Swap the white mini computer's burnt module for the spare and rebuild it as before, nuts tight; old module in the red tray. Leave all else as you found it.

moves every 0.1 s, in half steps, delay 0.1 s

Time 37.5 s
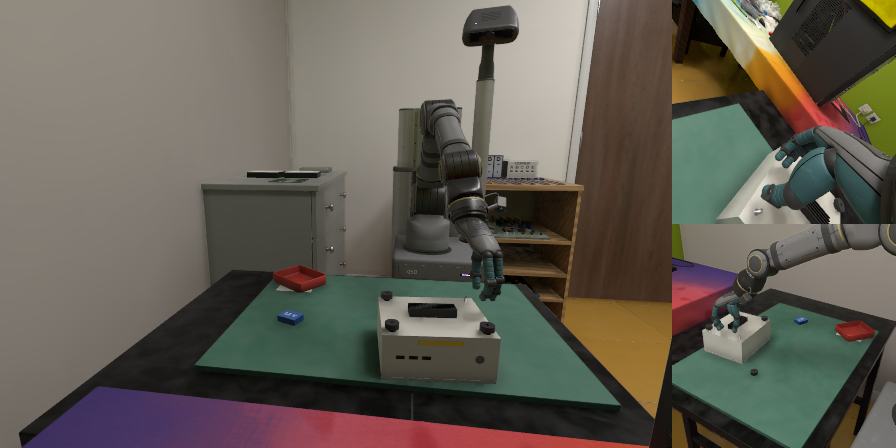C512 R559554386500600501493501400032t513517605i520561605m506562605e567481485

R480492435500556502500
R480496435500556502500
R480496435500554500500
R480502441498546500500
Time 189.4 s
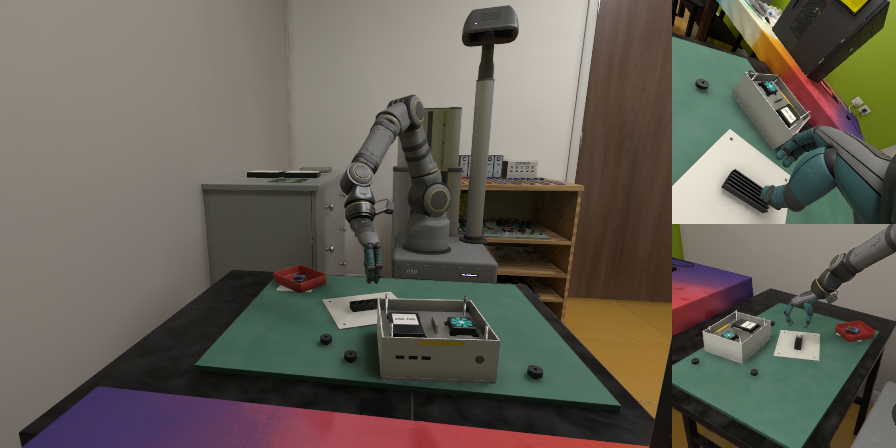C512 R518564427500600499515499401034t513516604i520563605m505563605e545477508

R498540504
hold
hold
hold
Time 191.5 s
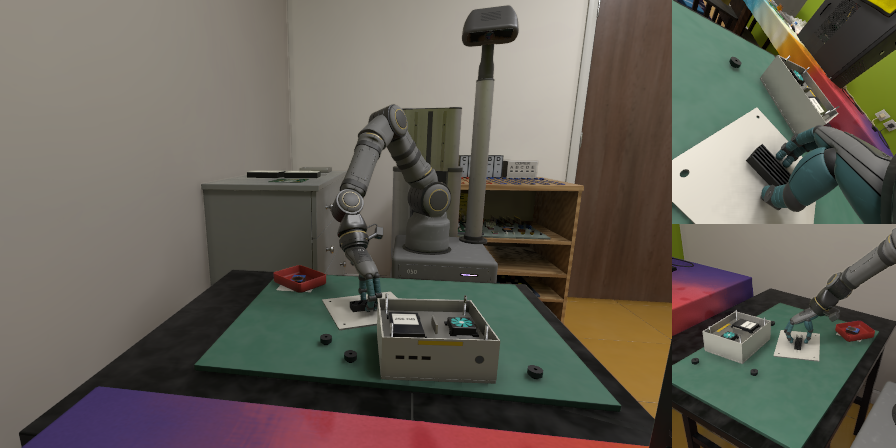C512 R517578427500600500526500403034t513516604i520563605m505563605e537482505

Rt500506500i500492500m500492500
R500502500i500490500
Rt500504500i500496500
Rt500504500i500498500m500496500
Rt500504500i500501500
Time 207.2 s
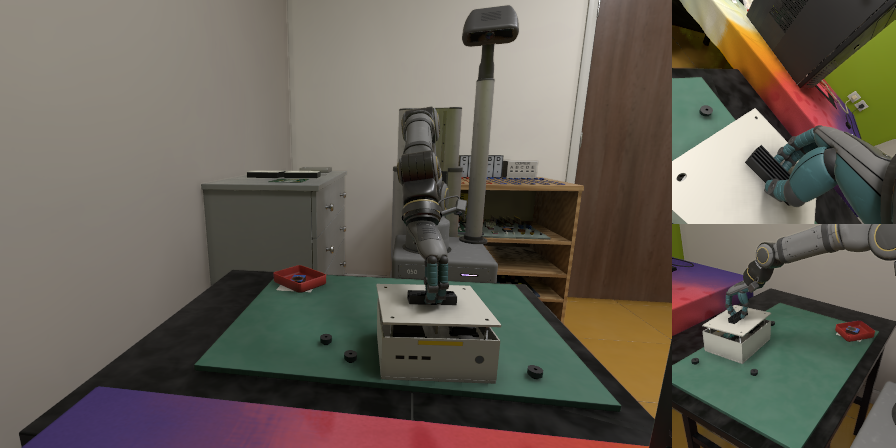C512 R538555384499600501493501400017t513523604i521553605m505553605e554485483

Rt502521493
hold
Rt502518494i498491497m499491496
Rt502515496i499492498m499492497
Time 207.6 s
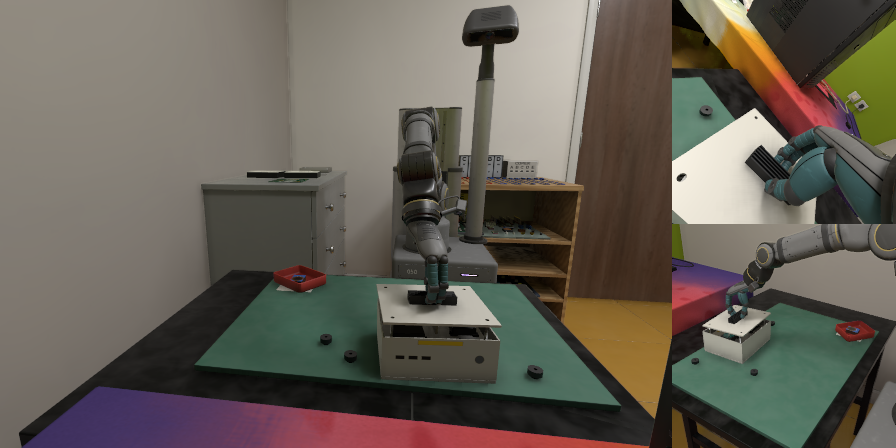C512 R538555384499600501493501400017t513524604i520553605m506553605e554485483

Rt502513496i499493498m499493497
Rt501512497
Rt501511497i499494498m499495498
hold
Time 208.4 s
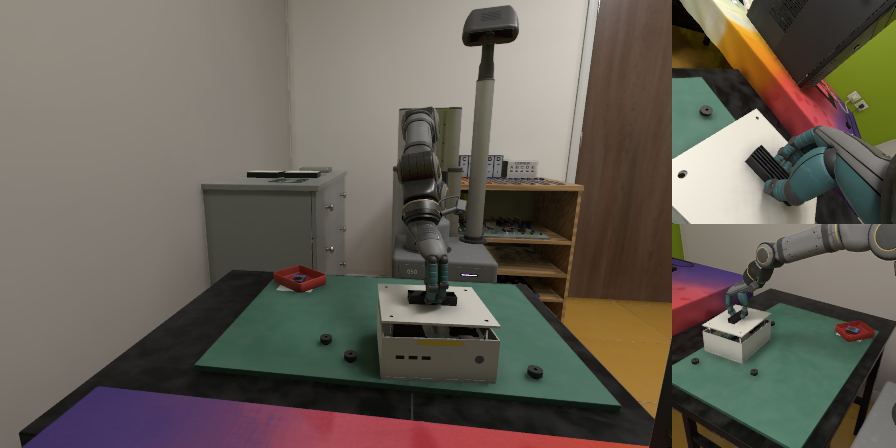C512 R538555384499600501493501400018t513523605i520553605m505553605e554485483

hold
Rt501516495m500492497
Rt502519494i498491497m500491496
Rt502521493i498490497m499490496
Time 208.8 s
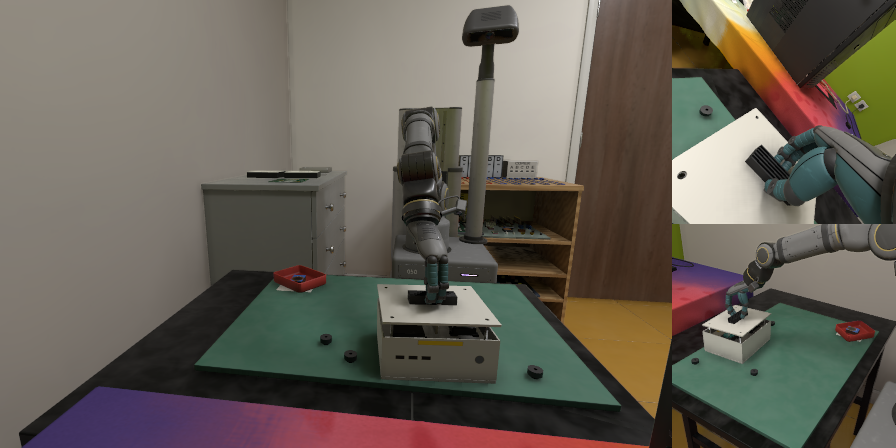C512 R538555384499600501493501400017t513523604i520553605m506553605e554485483

hold
Rt502520493
hold
Rt502519494m500491496
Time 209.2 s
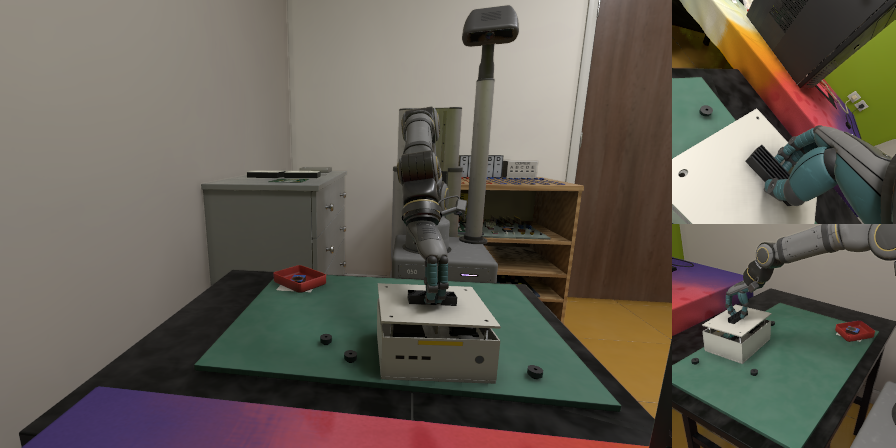C512 R538555384499600501493501400017t513524604i520553605m505553605e554485483

hold
Rt501518494
Rt501516495i499491497m500492497
Rt501515496i499492498
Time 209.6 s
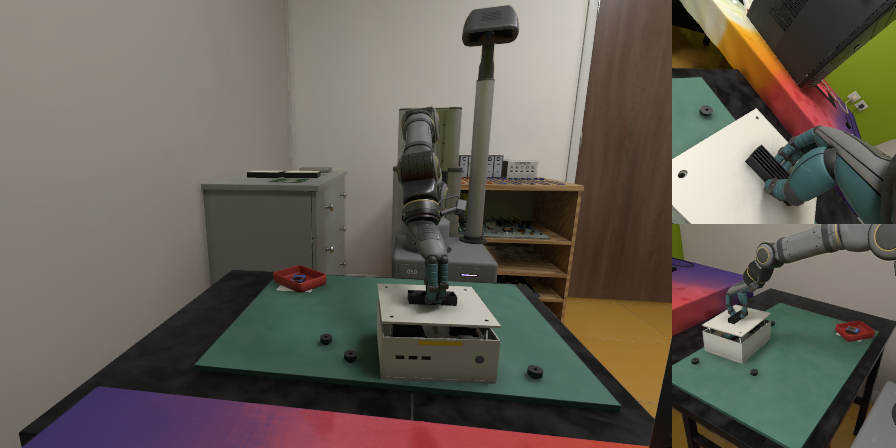C512 R538555384499600501493501400017t513523605i520553605m506553605e554485483

Rt501514496m499493497
Ri498493498
Rt501513497m499494498
Rt501512497i499494498
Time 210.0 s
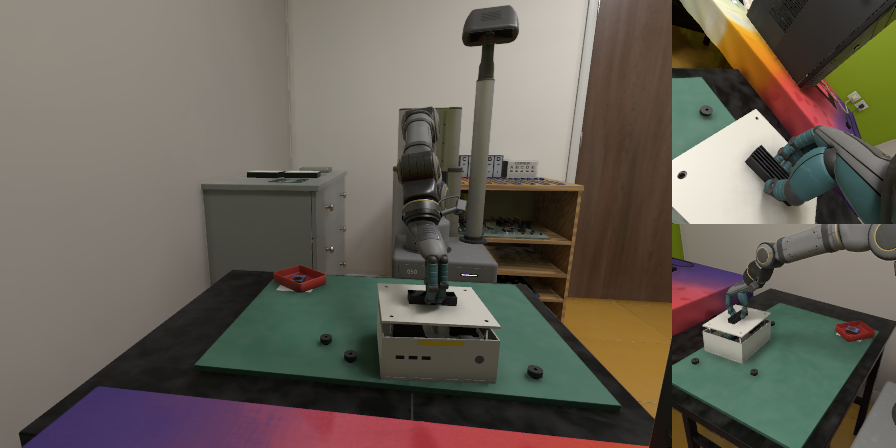C512 R538555384499600501493501400018t513523605i520553606m505553605e554485483

Rt501511497m500495498
hold
Ri499495498
Rt501512497i499494498
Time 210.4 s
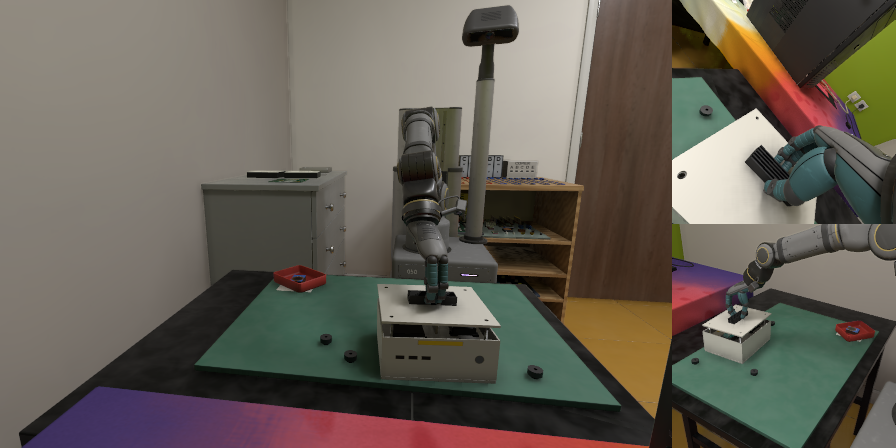C512 R538555384499600501493501400018t513523605i520553605m505553606e554485483

Rt501514496i499493498m500494497
Rt501518494i499491497m500492496
hold
Rt501519494
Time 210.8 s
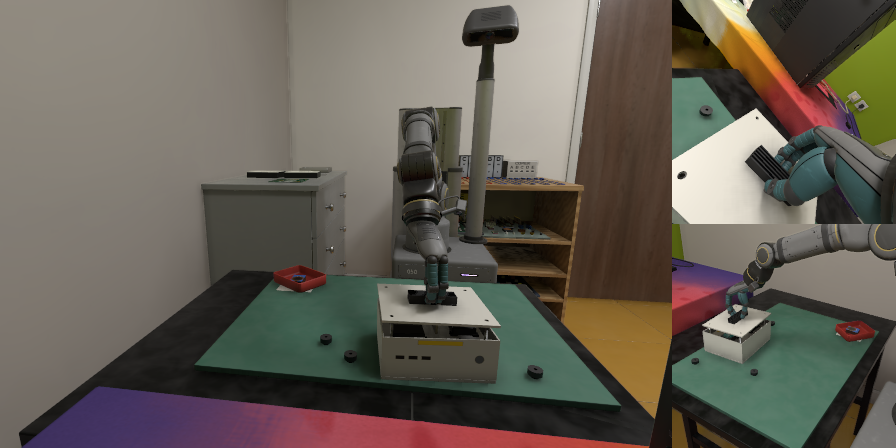C512 R538555384499600501493501400017t513523605i520553605m506553605e554485483

Rt502519494i498490497m499491497
Rt502520493m499491496
hold
Rt502519494
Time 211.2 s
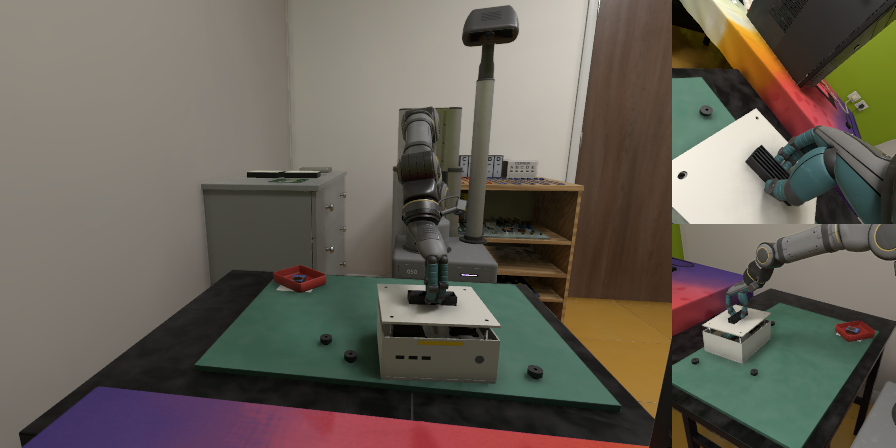C512 R538555384499600501493501400017t513524604i520553605m505553605e554485483

hold
hold
Rt501517495i499491497m500492497
Rt501516495i499492497
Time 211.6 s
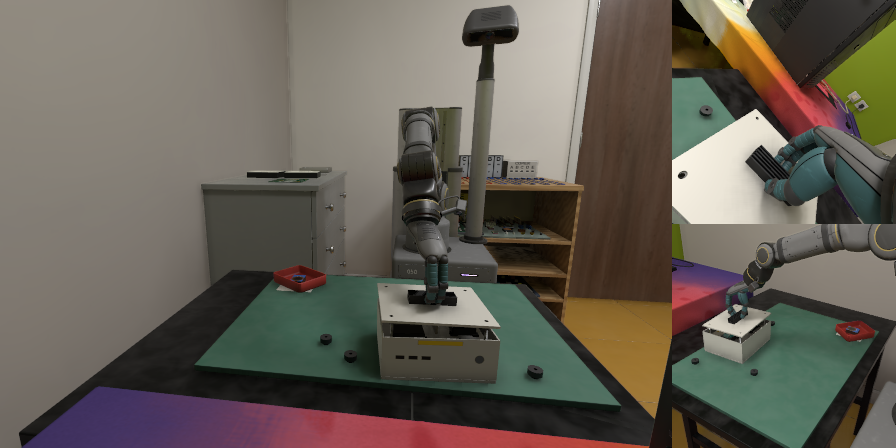C512 R538555384499600501493501400017t513523605i520553605m505553605e554485483

Rm500493497
Rt501515496
Ri499492498
Rt502517495m499492497
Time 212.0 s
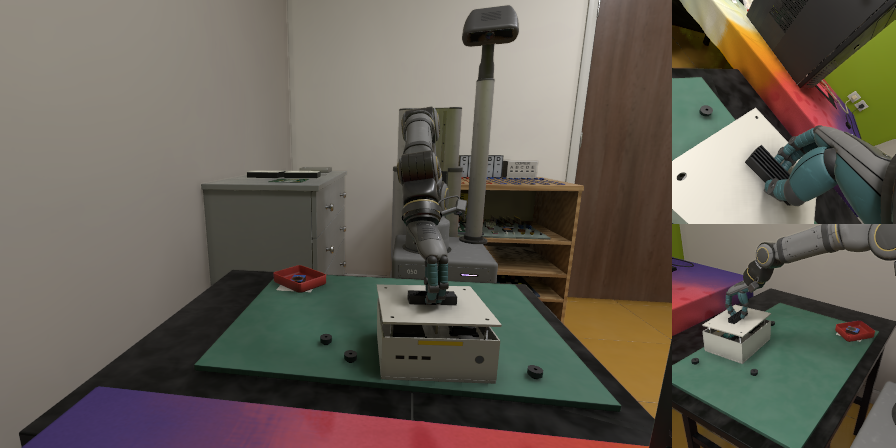C512 R538555384499600501493501400017t513523605i520553605m506553605e554485483

hold
Rt502516495
Rt501514496i498493498m499493497
Rt501513497m500494498
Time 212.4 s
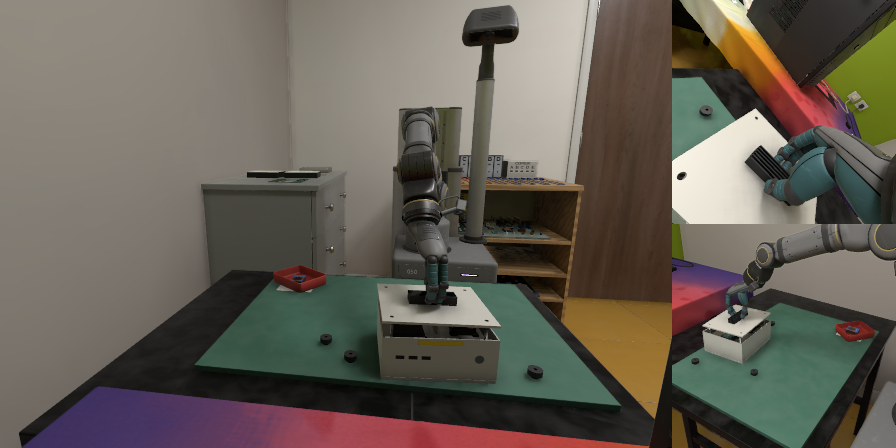C512 R538555384499600501493501400017t513523605i520553606m505553605e554485483

hold
hold
Rt501512497i500494498
Rt501510497m499495498
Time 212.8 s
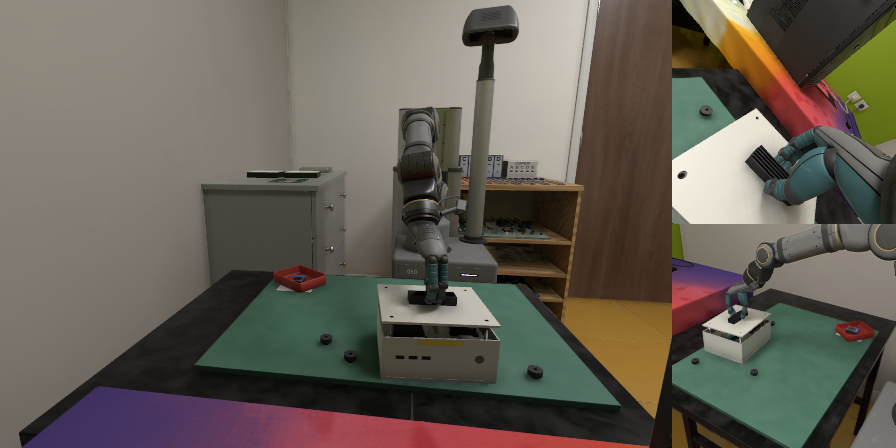C512 R538555384499600501493501400018t513523605i520553606m506553606e554485483

Rt500509497i500495498m499496498
Rt500508498i499496499
Rt501511497i499495499m500495498
Rt502518495i498492498m500492497
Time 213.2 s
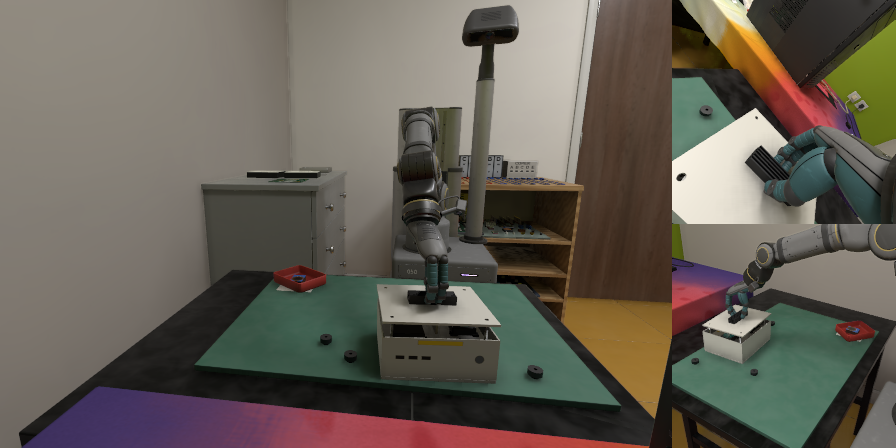C512 R538555384499600501493501400018t513522605i520553605m505553605e554485483

Rt502523492i498489496m500490496
hold
Rt502519494
Ri499490497m499491496
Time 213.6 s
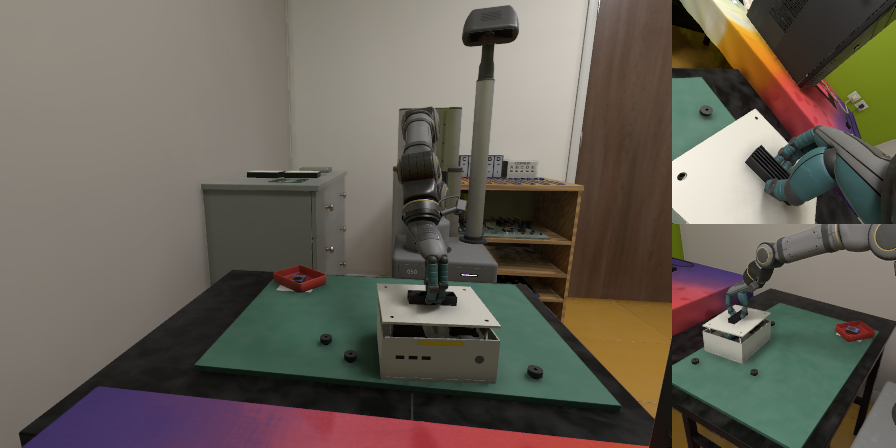C512 R538555384499600501493501400017t513523605i520553605m506553605e554485483

Rt502518494i499491497
Rt502516495i499492498m499492497
Rt501515496
Rt501514496i499493498m500493498
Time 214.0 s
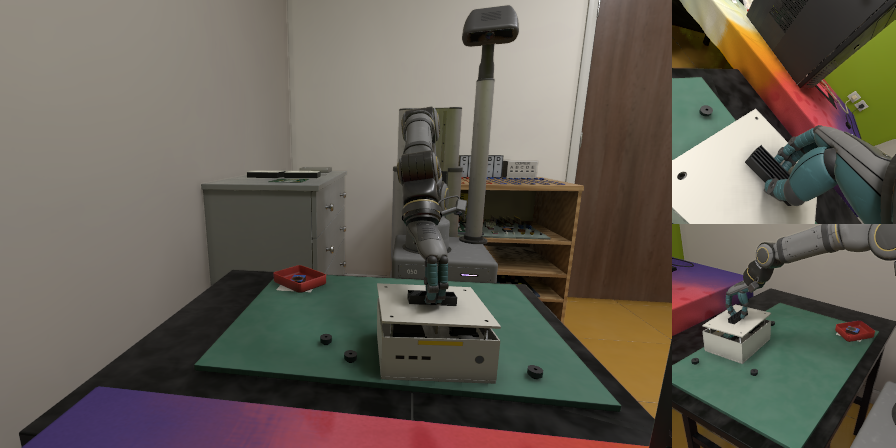C512 R538555384499600501493501400017t513523605i520553606m505553605e554485483

Rt501513497m500494498
Rt501512497i499494498
Rt501510498m499495498
Rt501508498i499496499m499496498
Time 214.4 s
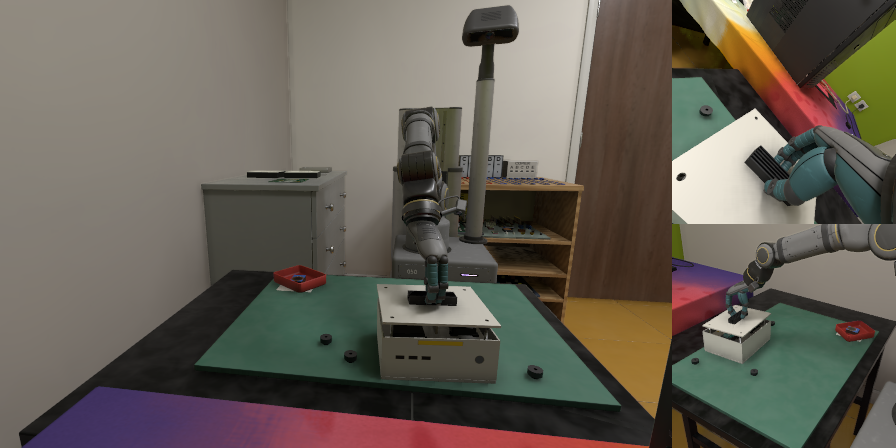C512 R538555384499600501493501400018t513523605i520553606m506553606e554485483

Rt501507498
Ri500497499m500497499
Rt500510498i500495499m500496499
Rt501514496i499494498m500495498
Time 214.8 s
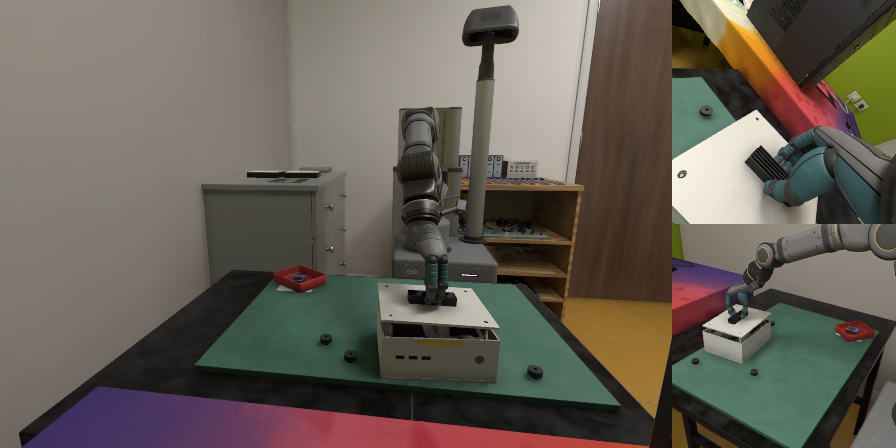C512 R538555384499600501493501400018t513522605i520553606m505553606e554485483

Rt501518495i499492497m500492497
Rt501515496
Rm500493497
Rt501514496
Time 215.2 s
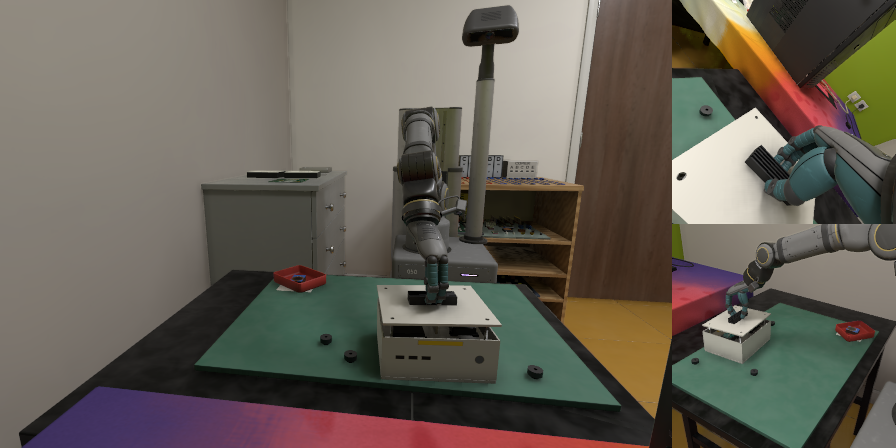C512 R538555384499600501493501400017t513523605i521553605m506553606e554485483

Ri498493498
Rt501514496
hold
hold
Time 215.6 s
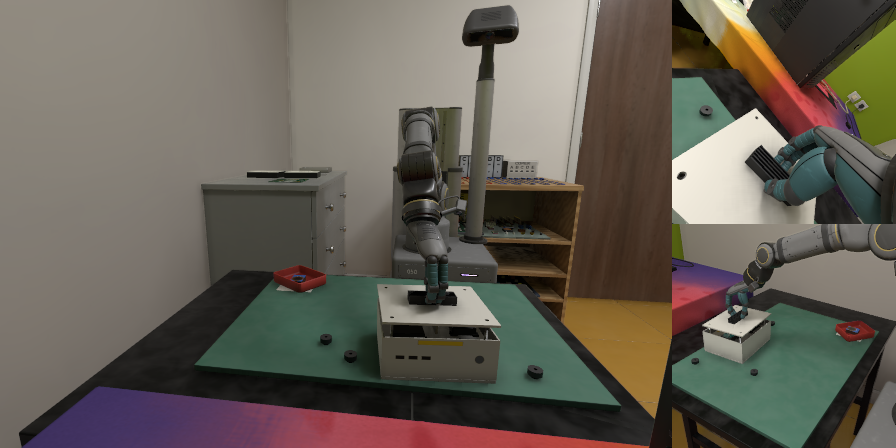C512 R538555384499600501493501400017t513523605i520553605m506553606e554485483

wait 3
R498496498498500498500
R498494498
R498494498496500498500
hold
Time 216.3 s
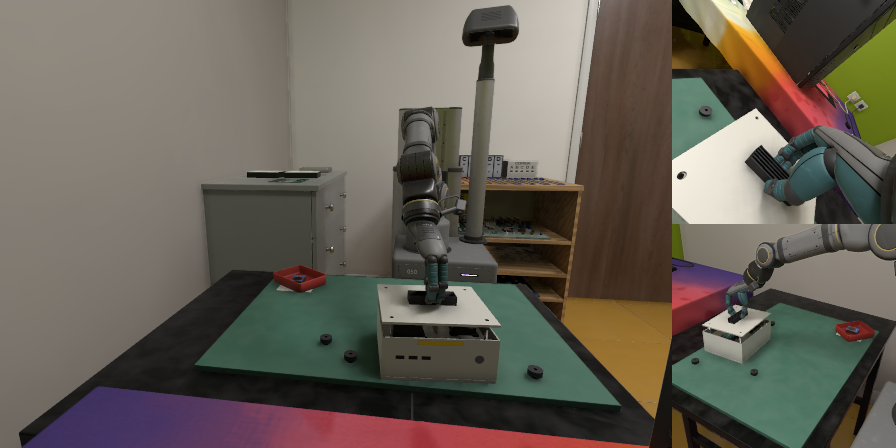C512 R538555384500600500493500400017t513523605i520553605m506553606e554485483

hold
hold
hold
R498500500500502498500
R498504500
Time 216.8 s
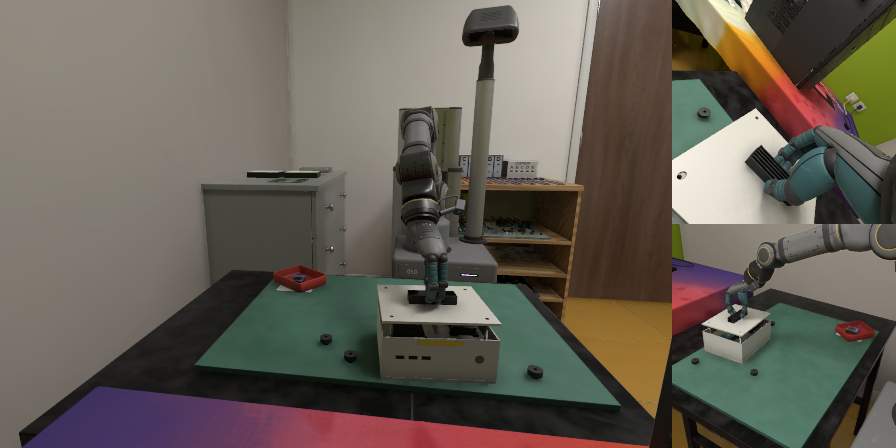C512 R538555383500600499493499400017t513523605i520553605m506553606e554485483

R498510500
R500514500
R500514502
R500512500
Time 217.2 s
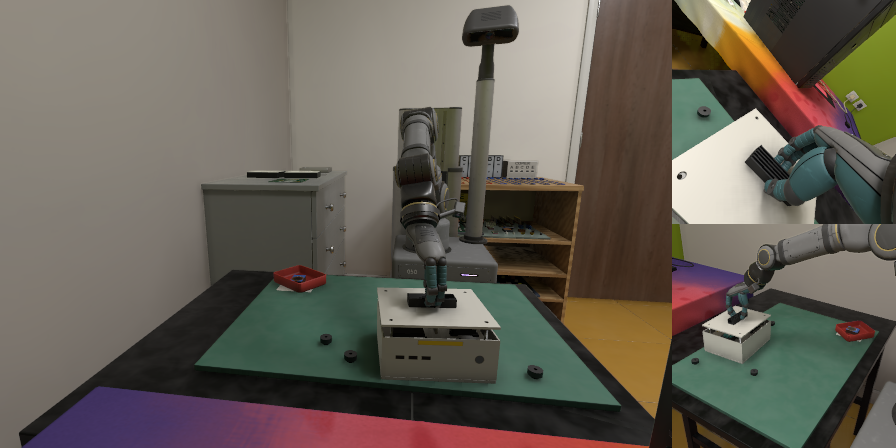C512 R538557383501600499492499400017t513523605i520553605m506553606e554486483

hold
hold
hold
hold
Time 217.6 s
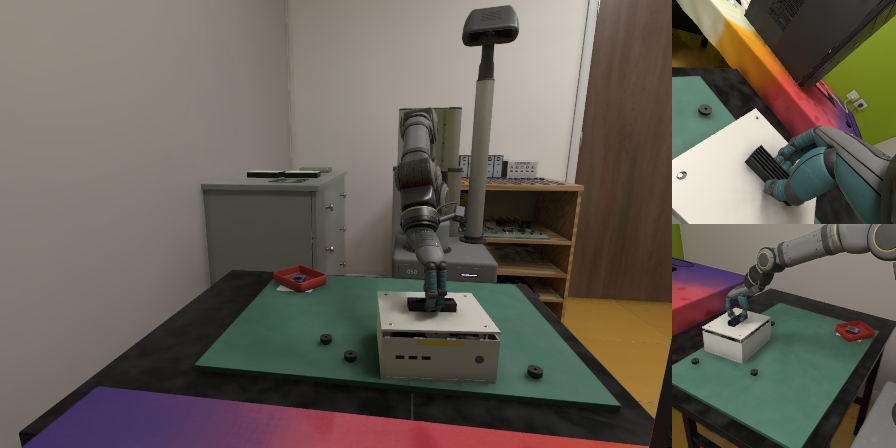C512 R538558383501600499492499400017t513523605i520553605m506553606e553486483

R500502502
R500506502
R498510502
R498510500
R498508500
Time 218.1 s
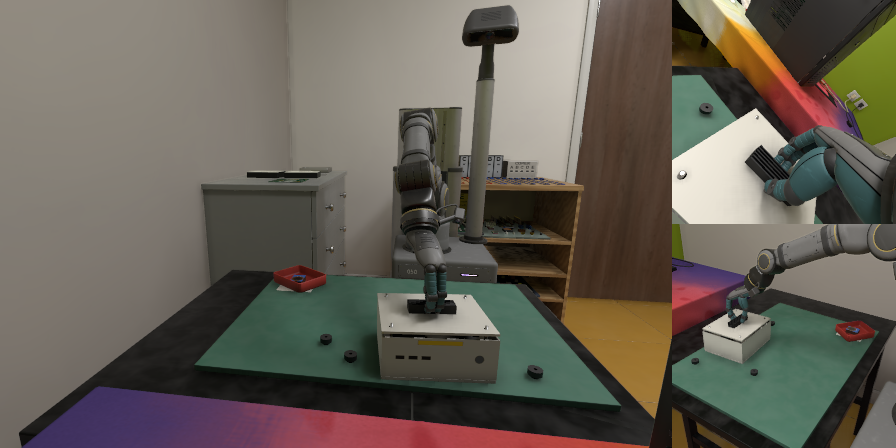C512 R538559384501600499492499400017t513523605i520553605m506553606e553486482

hold
hold
hold
R500500500t501511498i500495499m499495498
Rt500504499i500498499m500498499
